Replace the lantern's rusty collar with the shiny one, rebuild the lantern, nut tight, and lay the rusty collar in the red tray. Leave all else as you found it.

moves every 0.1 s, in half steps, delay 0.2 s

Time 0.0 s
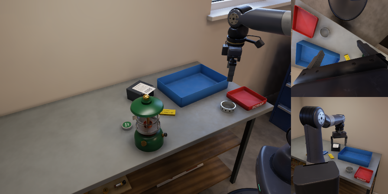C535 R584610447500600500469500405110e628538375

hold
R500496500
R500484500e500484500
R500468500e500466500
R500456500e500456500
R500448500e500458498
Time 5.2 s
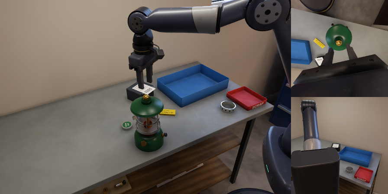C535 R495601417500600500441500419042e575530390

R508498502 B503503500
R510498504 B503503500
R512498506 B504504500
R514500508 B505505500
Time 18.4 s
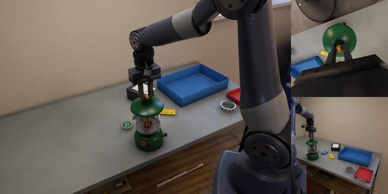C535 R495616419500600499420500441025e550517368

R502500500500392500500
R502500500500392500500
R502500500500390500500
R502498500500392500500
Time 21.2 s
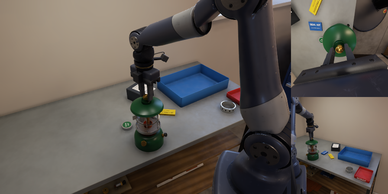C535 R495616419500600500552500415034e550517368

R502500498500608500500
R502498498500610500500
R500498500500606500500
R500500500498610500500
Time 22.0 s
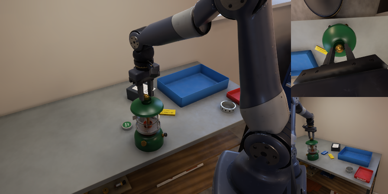C535 R495616419500600499411500453034e550517368

R502498500500606500500
R500498500500610500500
R500500500500608500500
R500500500500606500500
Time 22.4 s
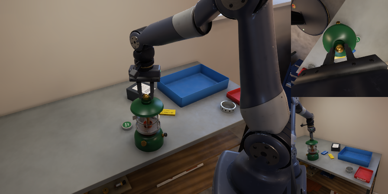C535 R495616419500600500409500541034e550517368

R502500500500608500500
R502498500500610500500
R502498500500608500500
R502498500500606500500
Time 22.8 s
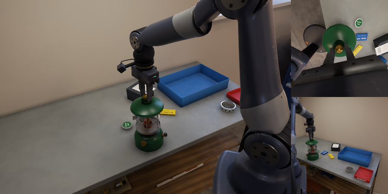C535 R495616419500600500459500591034e550516367

R500500500500610500500
R500500500500600500485
R502500500500564500500
R502498500500518500500
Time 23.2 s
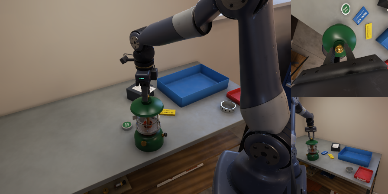C535 R495616419500600500535500593034e550517367

R502498500500460500500
R502498500500414500500
R502498500502394500500
R502498500502392500500
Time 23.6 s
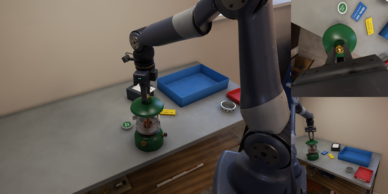C535 R495616419500600500515500599025e550516367

R502498500500392500500
R502498500500390500500
R502498500500390500500
R502498500500390500500
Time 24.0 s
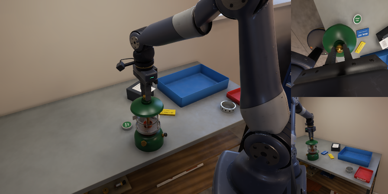C535 R495616419499600500438500578025e550516367

R502498502500390500500
R502498502500390500500
R502498500500390500500
R502498500500392500500
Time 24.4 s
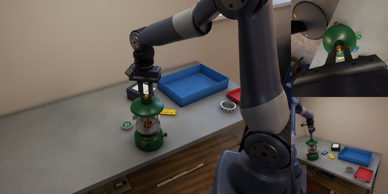C535 R495616419500600499400500508025e550517368

R502498500500392500500
R502498500500392500500
R502498500500390500500
R502498500500390500500
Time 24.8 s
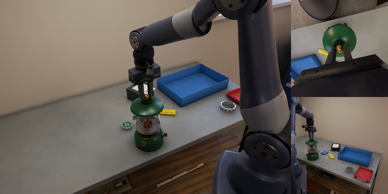C535 R495616419500600499426500433025e550517368

R502498500500390502500
R502498500500390502500
R502498500500390500500
R502498500500392500500
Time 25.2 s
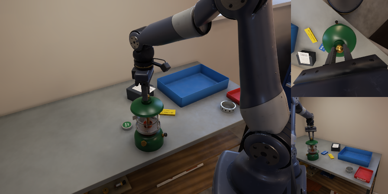C535 R495616419500600499500499400025e550517368

R502498500500392500500
R502498500500394500500
R502498500500390500500
R502498500502392500500
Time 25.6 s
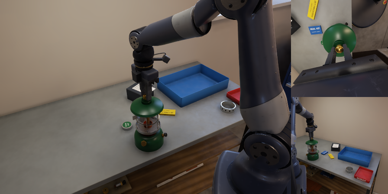C535 R495616419501600500579499439025e550517368

R502498500502392500500
R502498500500390500500
R502498500500390500500
R502498500500398500500
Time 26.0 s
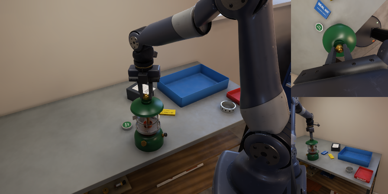C535 R495616419501600500600499505025e550516367

R502498500500436500500
hold
R502498500500496500500
hold
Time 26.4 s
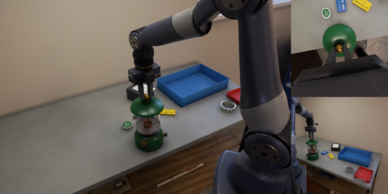C535 R495616419500600501585499552025e550516367

hold
R502498500500502500510
R502498500500512500509
R502498500500548500500
R502498500500588500500
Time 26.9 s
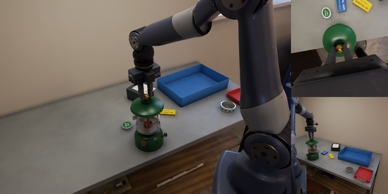C535 R495616419500600501587499549034e550516367

R502500500500604500500
R500500500500608500500
R500500500500606500500
R502500500500606500500
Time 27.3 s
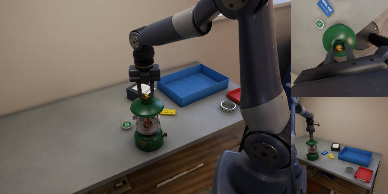C535 R495616419501600500598500479034e550517367

R502500498500608500500
R502498498500608500500
R500498500500608500500
R500498500500608500500
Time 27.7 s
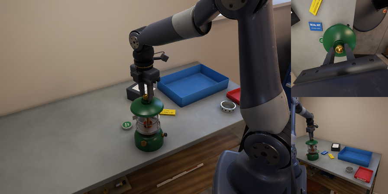C535 R495616419501600500552500414034e550516367

R502500500500608500500
R502500500500608500500
R502500500500608500500
R500498500500610500500
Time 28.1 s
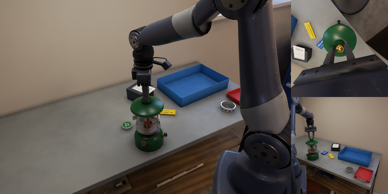C535 R495616419501600500474500403034e550517368

R500498498500608502500
R502500498500606502500
R502500500500610500500
R500498502500608500500
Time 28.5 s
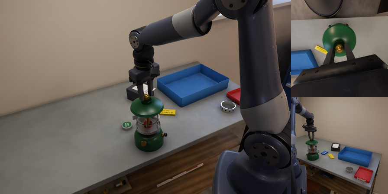C535 R495616418500600500412500453034e550516367

R500498500500608500500
R502500500500608500500
R502500500500608500500
R500500500500606502500
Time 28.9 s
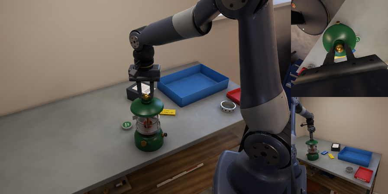C535 R495616419500600500409500542034e550516367

R500498500500608502500
R502498500500610500500
R502498500500608500500
R500500500500606500500
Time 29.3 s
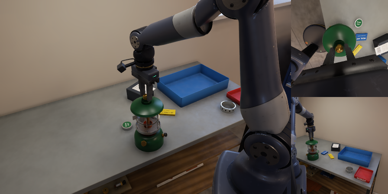C535 R495616419500600500459500591034e550516367

R500500500500608500500
R502500500500602500485
R502498498500568500500
R502498500500520500500
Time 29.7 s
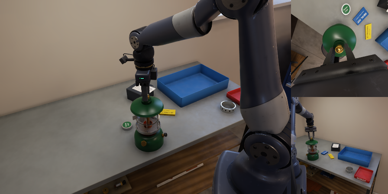C535 R495616419500600501535499594032e550516367

R502498502500460500500
R502498500500414500500
R500498500500394500493
R500498500500392500504
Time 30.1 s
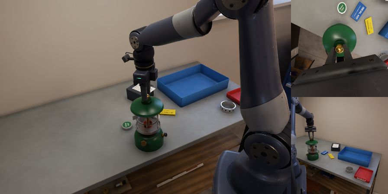C535 R495616419500600500515500599025e550516367

R500498500500390502500
R502498500500390502500
R502498500500392500500
R502498500500392500500
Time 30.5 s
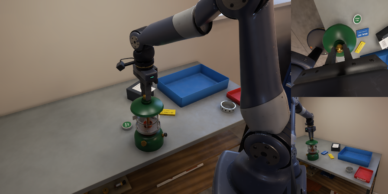C535 R495616419499600500438500578025e550516367

R502498500500390500500
R502498500500388500500
R502498500500390500500
R502498500500390500500
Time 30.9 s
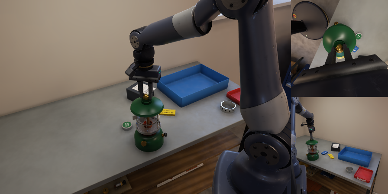C535 R495616419500600499400500509025e550516367

R502498500500392500500
R502498500500390500500
R502498500500388502500
R502498500500392502500
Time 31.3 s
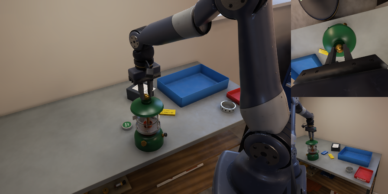C535 R495616419500600499426500432025e550517368

R502498500500392500500
R502498500500392500500
R502498500500390500500
R502498500502392500500
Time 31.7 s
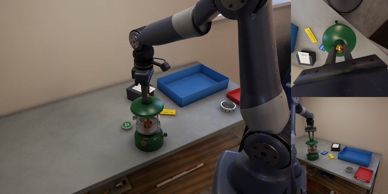C535 R495616419500600499499499400025e550517368

R502498500500390500500
R502498500500392500500
R502498500500390500500
R502498502500392500500
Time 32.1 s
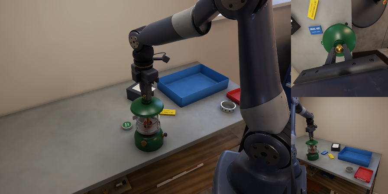C535 R495615419501600500579499439025e550517367

R502498502500392500500
R502498502500392502500
R502498502500392502500
R502498502502398500500
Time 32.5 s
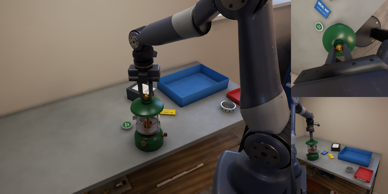C535 R495615419500600500599500516025e550516367

R502498500502436500500
hold
R502498502500496500500
hold
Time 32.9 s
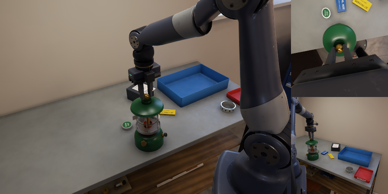C535 R495615419500600500586500552025e550516367

hold
R502498500500504500510
R502498500500512500509
R502498500500548500500
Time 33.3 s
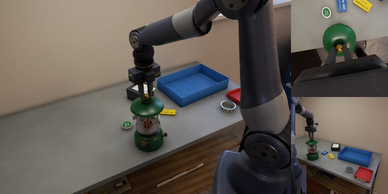C535 R495615419500600500586500551030e550516367

R500500500500588500500
R500500500500604500500
R500500500500606500500
R502498500500608500500
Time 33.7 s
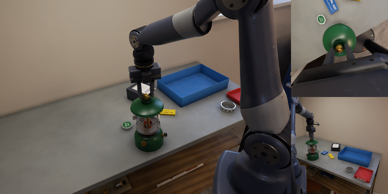C535 R495615419500600500600500500034e550516367

R502498500500608500500
R502500500500610500500
R502500498500610500500
R502500498500608500500
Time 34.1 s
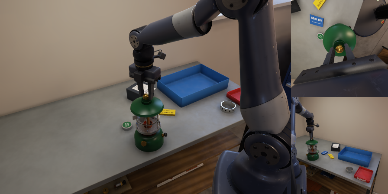C535 R495615419500600500568500427034e550516367

R500498500500606500500
R500498500500608500500
R500500500500608500500
R502500500498608500500
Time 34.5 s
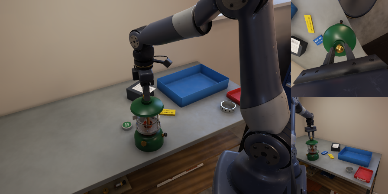C535 R495615419500600500493500400034e550516367

R502500500498608500500
R502498500500606500500
R500498500500608500500
R500500500500610500500
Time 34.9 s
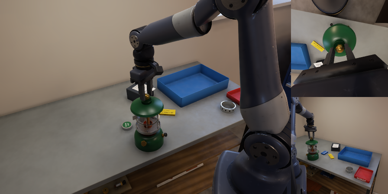C535 R495615419500600499423500436034e550516367

R502500500500608500500
R502500498500608500500
R502498500500610500500
R500498500500608500500
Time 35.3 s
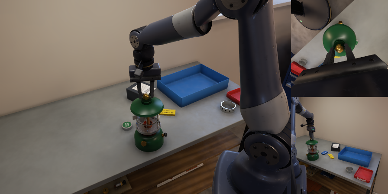C535 R495615419500600500401500512034e550516367

R500498500500608500500
R500500500500610500500
R502500500500608500500
R502500500500610500500
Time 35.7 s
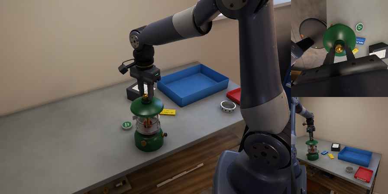C535 R495615419500600500449500586034e550516367

R502498500500608500500
R500498500500610500500
R500498500500602500484
R502500500500564500500
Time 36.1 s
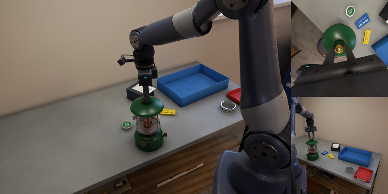C535 R495615419500600500519500598034e550516367

R502500500500518500500
R502500500502460500500
R502500500502414500500
R502500500500396500500
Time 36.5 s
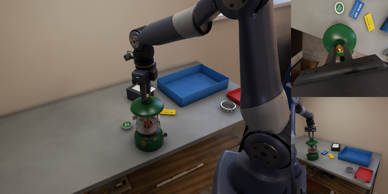C535 R495615419500600500533500594025e550516367

R502498500500390500500
R502498500500390500500
R502498500500392500500
R502498500500390500500
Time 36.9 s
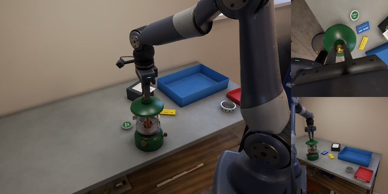C535 R495615419499600500456500590025e550516367

R502498500500390500500
R502498500500392500500
R502498500500388500500
R502498502500390500500
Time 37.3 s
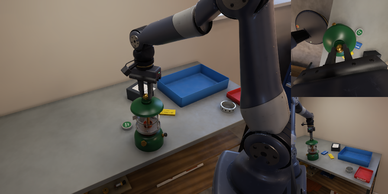C535 R495615419500600500402500518025e550516367

R502498502500392500500
R502498500500392500500
R502498500500390500500
R502498500500392500500
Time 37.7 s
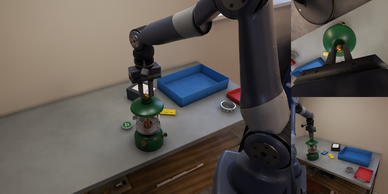C535 R495615419500600499414500449025e550516367

R502498500500392502500
R502498500500392502500
R502498500500390500500
R502498500500390500500
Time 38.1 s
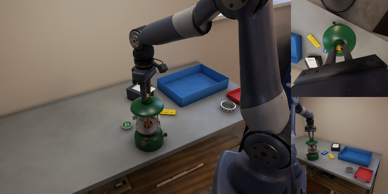C535 R495615419500600499478499403025e550516367

R502498500500392500500
R502496500500390500500
R502496500500392500500
R502496500502388500500
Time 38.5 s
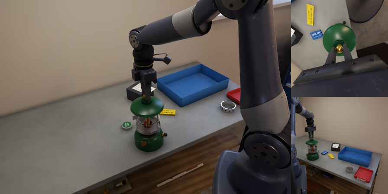C535 R495615419501600499556499417025e550516367

R502496500500390500500
R502496500500392500500
R502496500500392502500
R502496500500392500500
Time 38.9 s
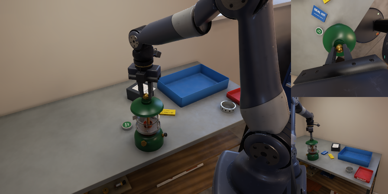C535 R495615419501600500600499496025e550516367

R502496500500398500500
R502496500500436500500
hold
hold
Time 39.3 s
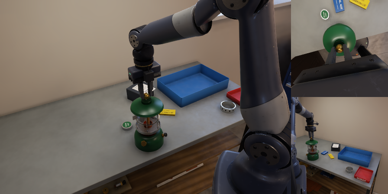C535 R495614419501600500586499552025e550516367

R502500500500500500500
hold
R502496500
R502482500
R500464498
R490444496500502502500
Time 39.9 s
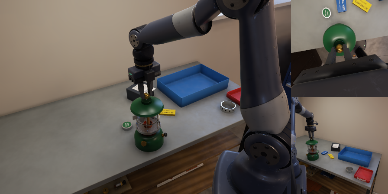C535 R495612419501600500586499552025e551516367

R476436493500504500500
R458456485500506500500
R442492481500510500500
R429528480500512500500
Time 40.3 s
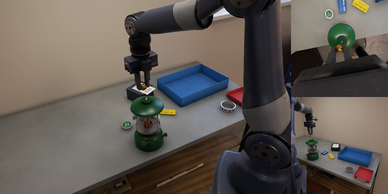C535 R488602416500600501587499549025e551515364

R423550478500512500500
R425564478500512502500
R429572478500512502500
R435576480500510502500
